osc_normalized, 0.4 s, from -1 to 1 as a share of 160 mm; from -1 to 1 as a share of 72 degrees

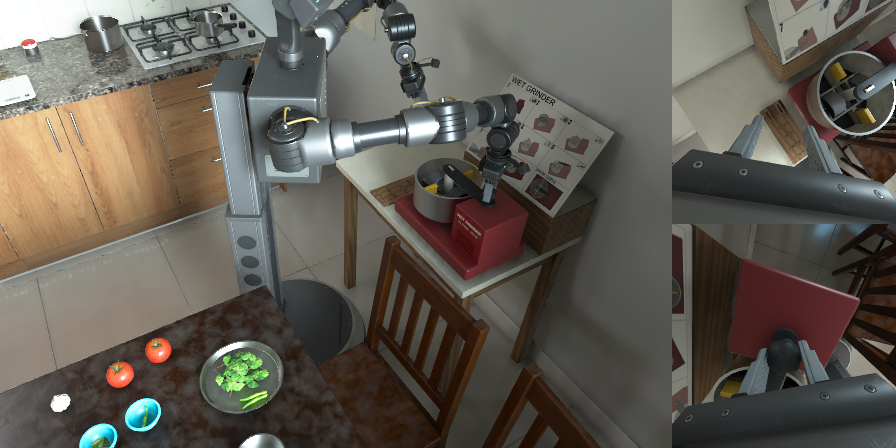R 633 -62 250, 0 0 -100, -47 -88 0, 40. L 457 306 324, 41 -10 -91, -23 -97 0, 56. Base. Camera 239 -1383 1314, -4 74 -67, 100 5 -1

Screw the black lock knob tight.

[-0.002, -0.005, -0.002, -0.001, 0.000, -0.628, 0.45, 0.000, 0.000, 0.000, 0.000, 0.000, 0.000, -0.03, 0.000, 0.000, 0.000]
